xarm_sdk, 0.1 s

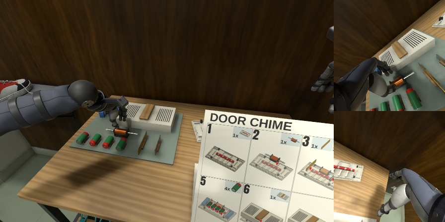R 631 -227 1041, 0 0 -100, 100 0 0, 96, tips 15 -12 123, 21 106 124, 4 106 125, -13 107 122, -28 104 102. L 511 382 858, 4 1 -100, -99 -17 -4, 31, tips 15 -24 124, 23 -70 125, 6 -70 125, -10 -40 66, -21 -39 59. Head 22 36. Camera 132 32 1264, 75 30 -59, 37 -93 0
right.set_servo_cartesian([630.7, -226.7, 1041.2, -180.0, 0.0, 90.0])
right.set_gripper_position(850)
right.move_thumb(14.9, -12.0, 123.1)
right.move_index(21.1, 105.6, 124.2)
right.move_middle(3.9, 106.3, 125.3)
right.move_ring(-12.6, 106.7, 121.6)
right.move_little(-28.1, 104.4, 102.2)
left.set_servo_cartesian([511.2, 381.8, 857.7, -177.5, -0.1, -80.5])
left.set_gripper_position(273)
left.move_thumb(15.3, -24.1, 124.1)
left.move_index(23.4, -69.9, 125.3)
left.move_middle(6.3, -70.0, 124.9)
left.move_ring(-9.9, -40.3, 65.6)
left.move_little(-21.2, -39.0, 59.3)
head.move(21.6, 36.1)

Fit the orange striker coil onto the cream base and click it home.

right.set_servo_cartesian([630.6, -226.8, 1041.1, -180.0, 0.0, 90.0])
left.set_servo_cartesian([511.4, 381.9, 853.5, -177.5, 0.0, -80.4])
left.set_gripper_position(295)
left.move_thumb(15.3, -22.6, 124.1)
left.move_index(23.4, -71.1, 125.2)
left.move_middle(6.0, -71.0, 124.9)
left.move_ring(-10.0, -40.4, 66.1)
left.move_little(-21.4, -39.0, 60.3)
